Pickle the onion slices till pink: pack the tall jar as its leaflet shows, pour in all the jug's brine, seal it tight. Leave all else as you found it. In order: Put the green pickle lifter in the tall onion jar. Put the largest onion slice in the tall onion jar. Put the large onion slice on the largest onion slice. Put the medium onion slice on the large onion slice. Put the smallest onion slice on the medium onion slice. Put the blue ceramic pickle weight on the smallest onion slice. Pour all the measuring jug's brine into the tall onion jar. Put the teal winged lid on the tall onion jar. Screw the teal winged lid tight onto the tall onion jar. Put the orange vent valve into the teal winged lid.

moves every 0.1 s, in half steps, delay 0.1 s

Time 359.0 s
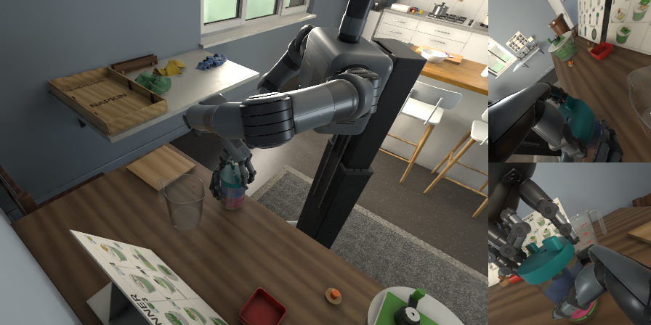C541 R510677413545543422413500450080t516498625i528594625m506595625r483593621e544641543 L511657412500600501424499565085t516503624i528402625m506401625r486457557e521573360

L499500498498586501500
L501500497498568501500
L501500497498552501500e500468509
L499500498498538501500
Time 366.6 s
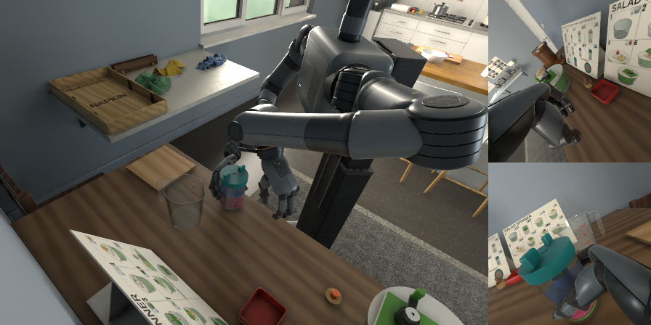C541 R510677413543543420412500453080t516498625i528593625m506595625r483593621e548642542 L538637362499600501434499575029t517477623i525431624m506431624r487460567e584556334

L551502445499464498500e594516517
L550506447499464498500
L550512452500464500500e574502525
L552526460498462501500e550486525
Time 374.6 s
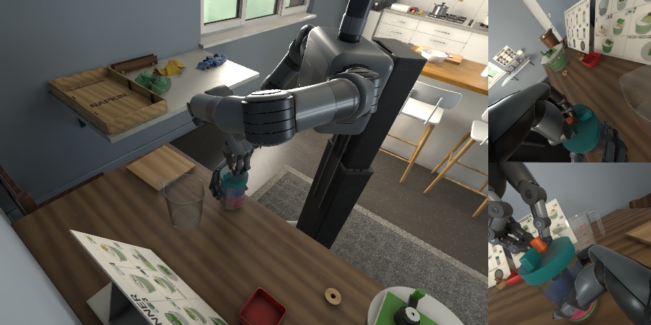C541 R510677413543543420412500453080t516498624i528593625m506594625r483592621e548642542 L511651411500600500430500571011t517469623i524442625m506441625r487458557e522572359

hold
L498506501
hold
L501506502
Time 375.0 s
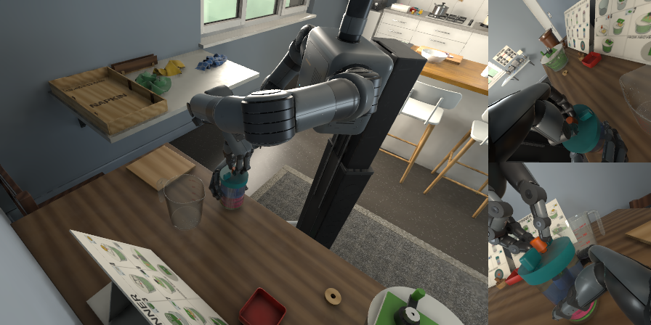C541 R510677413543543420412500453080t516498624i528593625m506594625r483592621e548642543 L511651411500600500430500571011t517469623i524442625m506441625r487458557e522572359

L501508502
Lt501483494m500510495r500499499
Rt503538500r501493500
hold
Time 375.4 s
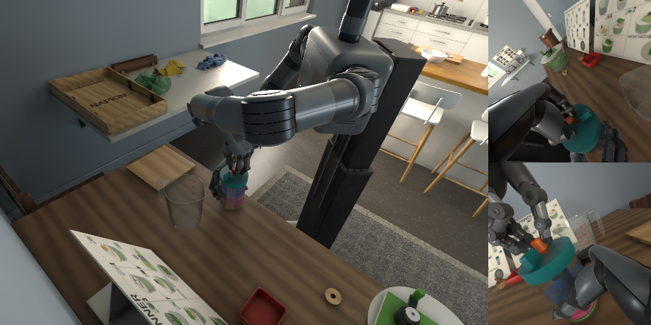C541 R510677413543543420412500453080t516498624i528593625m506594625r483592621e548642543 L511651411500600500430500571010t517469623i524442625m506441625r487458557e522572359

hold
L500502500
L500504500
L498502501
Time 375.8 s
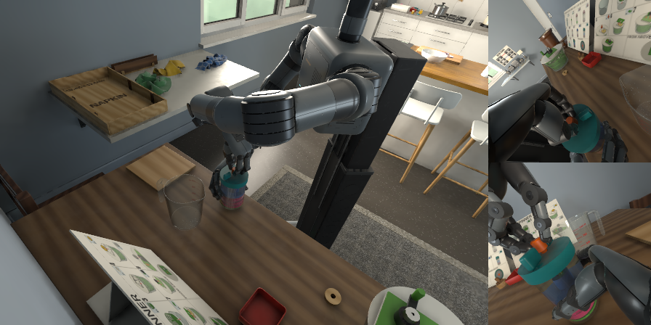C541 R510677413543543420412500453080t516498625i528593625m506594625r483592621e548642543 L511651411500600500430500571011t517469623i524442625m506441624r486457556e522572359

L497502504
L499504503
L499506503
L499508503
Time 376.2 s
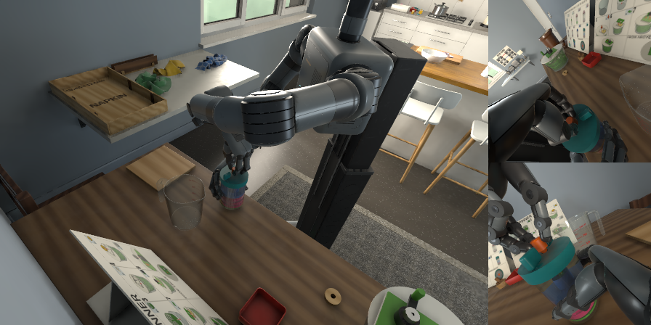C541 R510677413543543420412500453080t516498625i528593625m506594625r483592621e548642543 L511651411500600500430500571011t517469623i524442625m506441624r486457556e522572359

hold
hold
L499504503
L500502504
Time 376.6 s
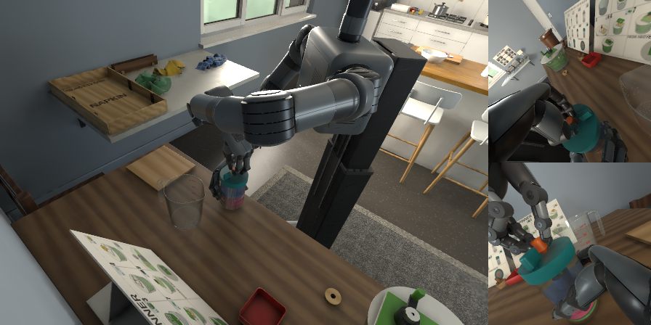C541 R510677413543543420412500453080t516498625i528593625m506594625r483592621e548642543 L511651411500600500430500571010t517469623i524442625m506441624r486457556e522572359

hold
L503502501
hold
L499504503
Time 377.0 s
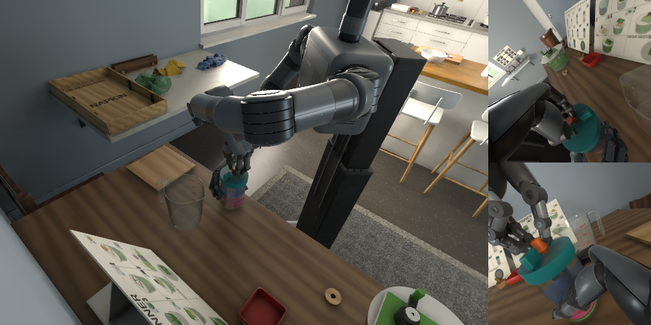C541 R510677413543543420412500453080t516498625i528593625m506594625r483592621e548642543 L511651411500600500430500571011t517469623i524442625m506441624r486457556e522572359

L499506503
L498508501
hold
L500508500
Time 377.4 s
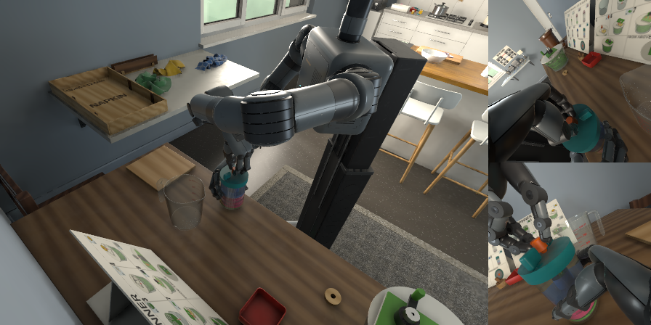C541 R510677413543543420412500453080t516498625i528593625m506594625r483592621e548642543 L511651411500600500430500571011t517469623i524442625m506441624r486457556e522572359

L503506501
L502504499
L501504497
L500502496
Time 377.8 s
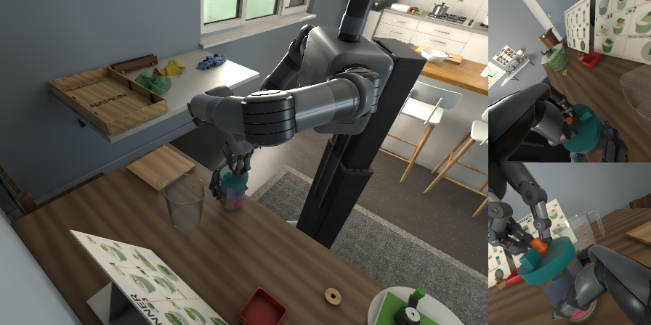C541 R510677413543543420412500453080t516498625i528593625m506594625r483592621e548642543 L511651411500600500430500571011t517469623i524442625m506441624r486457556e522572359

L499502498
L499504498
L501508497
hold
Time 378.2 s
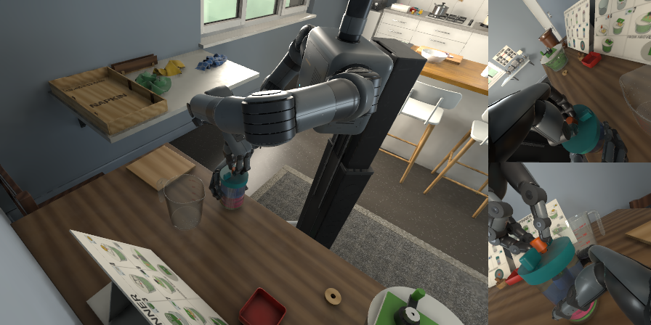C541 R510677413543543420412500453080t516498625i528593625m506594625r483592621e548642543 L511651411500600500430500571011t516469623i524443625m506441624r486457556e522572358

hold
hold
L497506499
L497504499
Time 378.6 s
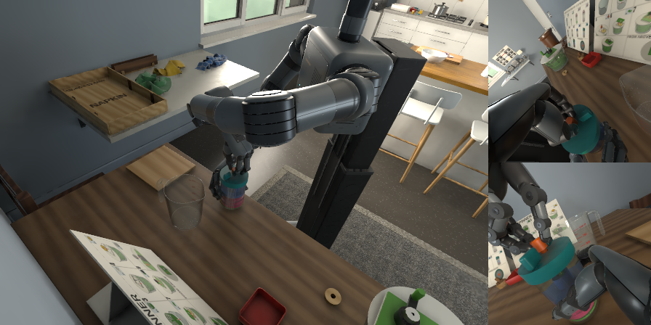C541 R510677413543543420412500453080t516498625i528593625m506594625r483592621e548642542 L511651411500600500430500571011t516469623i524443624m506441624r486457556e523572358

hold
L498502501
L496502502
Rt501538500r501493500 L495504503
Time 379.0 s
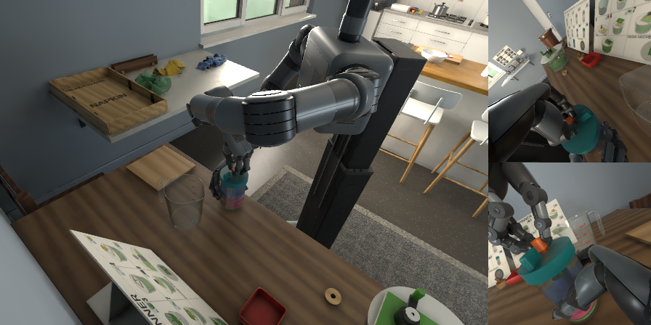C541 R510677413543543420412500453080t516498625i528593625m506594625r483592621e548642543 L511651411500600500430500571011t516469623i524443625m506441624r486457556e522572358

L496506502
L496508502
L498508501
L498510501
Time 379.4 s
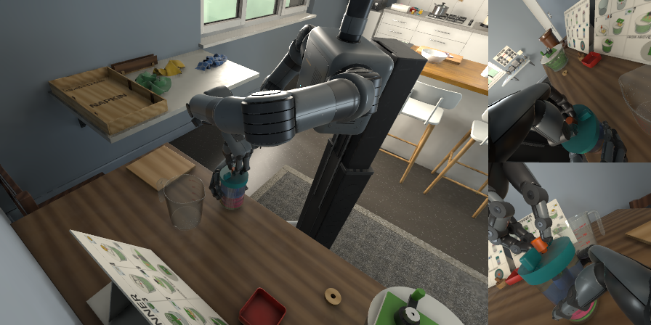C541 R510677413543543421412500453080t516498624i528593625m506594625r483592621e548642543 L511651411500600500430500571011t516469623i524443625m506441624r486457556e522572359

L500510500
hold
L498510501
hold
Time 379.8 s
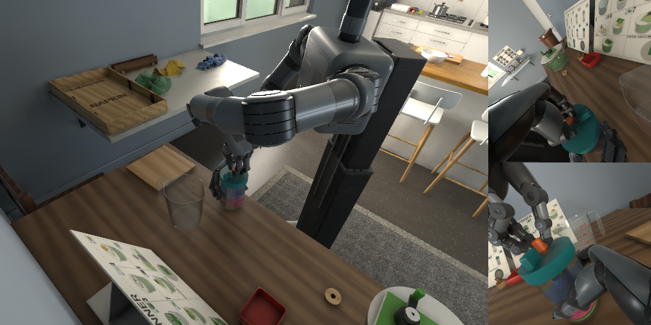C541 R510677413543543420412500453080t516498624i528593625m506594625r483592621e548642543 L511652411500600500430500571011t516469623i524443624m506441624r486457556e522572359

L500510500
L500512500502500499500
Lt503483495i499509496
L500514500
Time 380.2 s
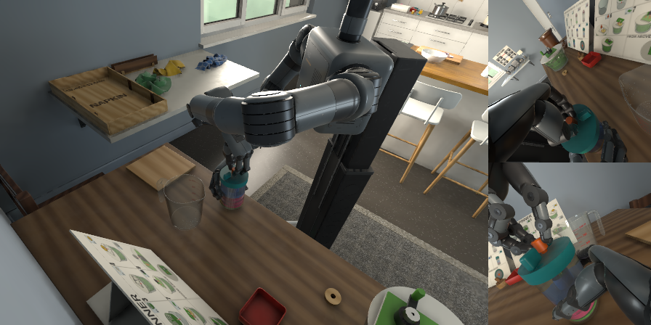C541 R510677413543543420412500453080t516498624i528593625m506594625r483592621e548642543 L511652411500600500430500571010t516469623i524443624m506441624r486457556e522572358

hold
L500516500501502497500
hold
L500518500
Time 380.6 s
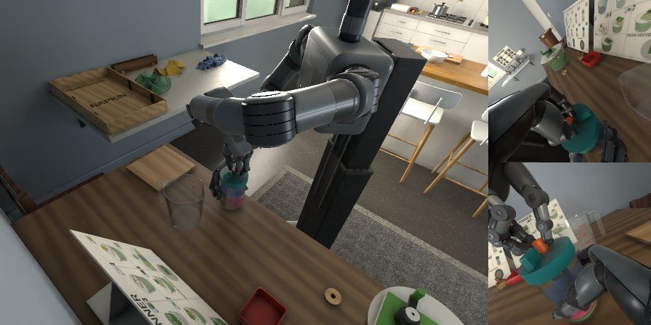C541 R510677413543543420412500453080t516498624i528593625m506594625r483592621e548642542 L511652411501600501430500572010t517469623i524443624m506442624r486457556e522573358

hold
L499518498t502483495m500509497
L499514498502500499500
Rt503537500r501493500 L499516498
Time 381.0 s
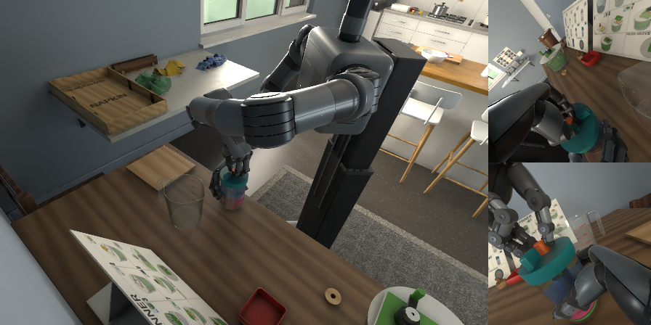C541 R510677413543543420412500453080t516498624i528593625m506594625r483592621e548642543 L511653411502600501431500572010t517469623i524443624m506442624r486457556e522573359

L500518500
L500520500
hold
L499520498502500499500
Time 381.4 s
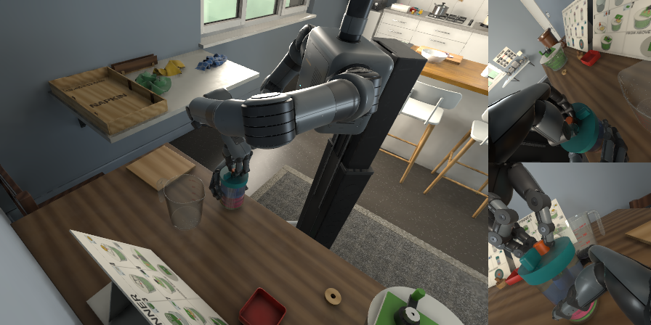C541 R510677413543543420412500453080t516498624i528593625m506594625r483592621e548642542 L511653411502600502430500572010t517469623i524443624m506442624r486457556e522573358

L497504499500500500500
hold
L500506500
hold
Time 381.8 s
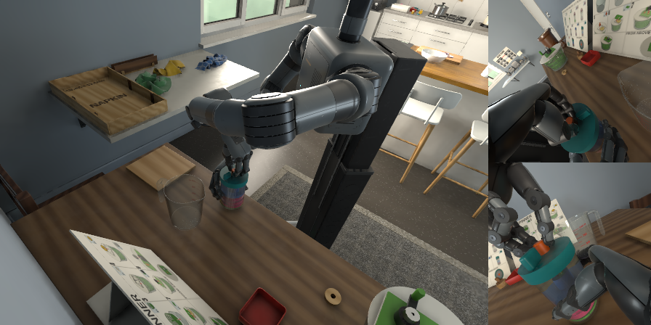C541 R510677413543543421412500453080t516498624i528593625m506594625r483592621e548642543 L511653411502600502431500572011t517469623i524443624m506441624r486457556e522573358

hold
hold
L498504501
L498502501
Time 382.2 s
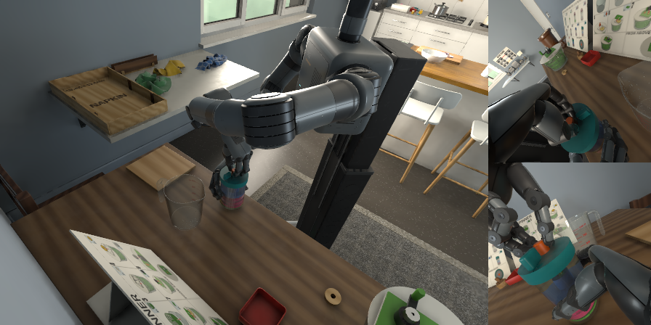C541 R510677413543543420412500453080t516498624i528593625m506594625r483592621e548642543 L511653411502600502430500572011t517470623i524443624m506442624r486457556e522573358

L500500500
L500498500
L498496501
hold
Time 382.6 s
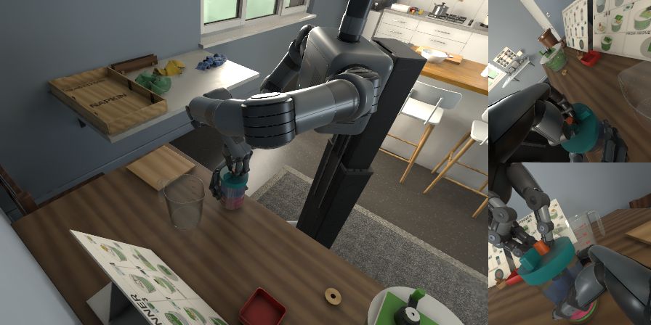C541 R510677413543543420412500453080t516497624i528593625m506594625r483592621e548642543 L511653411502600502431500572011t517470623i524443624m506441624r486457556e522573358

L500498500
R500504500
hold
hold
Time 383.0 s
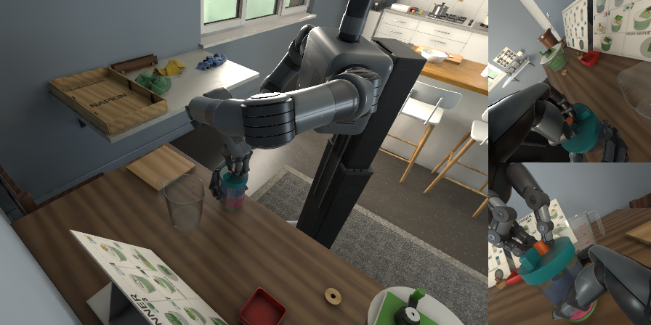C541 R510677413543543420412500453080t516497624i528593625m506594625r483592621e548642543 L511653411502600502431500572011t517470623i524443624m506441625r486457556e522573358

L500502500
hold
hold
hold
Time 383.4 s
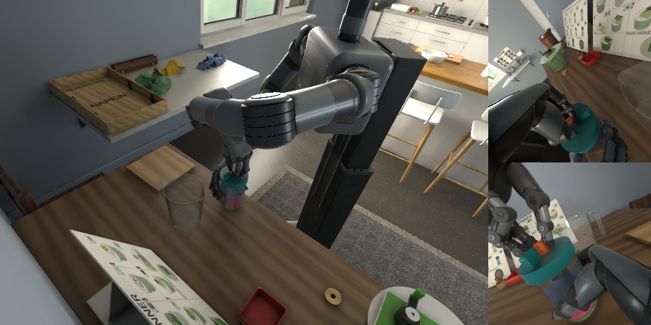C541 R510677413543543420412500453080t516497624i528593625m506594625r483592621e548642543 L511653411502600502431500572011t517470623i524443624m506441625r486457556e522573358

L500502500
hold
hold
hold
